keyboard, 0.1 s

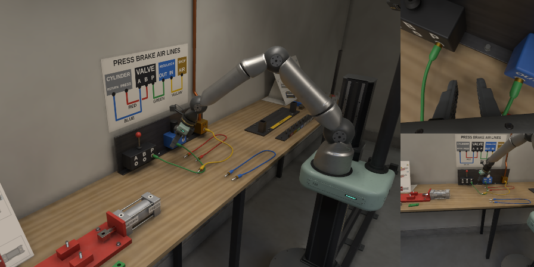R -110 654 1312, -50 86 8, 15 0 99, 25. Camera 1598, 1 42 91, 100 -2 0

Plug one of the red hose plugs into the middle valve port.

> d12 f2 w11 q6
